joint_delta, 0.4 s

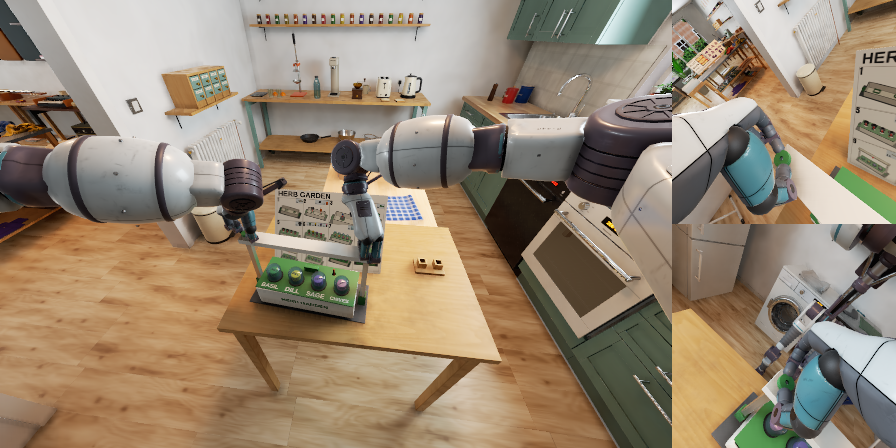R joints 114 21 -109 91 126 -98 -129, 580 -20 255, 0 -1 -100, -96 -27 0, 8, tips 24 37 133, 27 77 135, 9 54 86. L joints 120 60 -115 124 58 -96 124, 605 336 255, -1 0 -100, -51 -86 0, 8, tips 25 -37 132, 26 -77 135, 9 -53 87. Torso joints 529. Base. Camera 162 10 714, 75 9 -65, 12 -99 0

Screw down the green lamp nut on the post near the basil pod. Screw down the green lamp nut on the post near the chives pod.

R508595492537588728835492t501507497i500493497m500500495 L542628460536419809038492t500492498i501508497m500500493 T499 B500500500
